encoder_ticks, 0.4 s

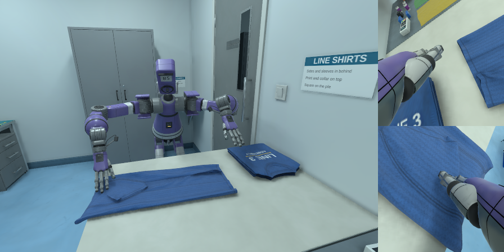R joints 127 61 -103 78 -91 59 -167, 589 -376 818, -26 -2 -97, 96 10 -26, 29, tips 56 104 74, 26 143 98, 4 153 101, -18 145 98. L joints 116 56 -64 99 64 -87 46, 592 275 953, -8 -1 -100, -99 -13 9, 30, tips 55 -104 74, 27 -143 97, 5 -154 102, -18 -144 97. Torso joints 312. Base. Camera 1464 -113 1334, -94 19 -30, 20 98 -2
3491,2743,877,2939,1013,2714,147,29,56,104,74,26,143,98,4,153,101,-18,145,98,3365,2685,1315,3174,2781,1054,2569,30,55,-104,74,27,-143,97,5,-154,102,-18,-144,97,312,0,0,2048

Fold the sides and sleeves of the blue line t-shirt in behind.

3482,2731,874,2901,1032,2738,123,15,56,103,74,27,143,97,-1,143,113,-18,145,98,3366,2681,1314,3171,2780,1053,2569,30,56,-103,75,27,-143,97,5,-153,102,-18,-144,98,311,0,0,2048
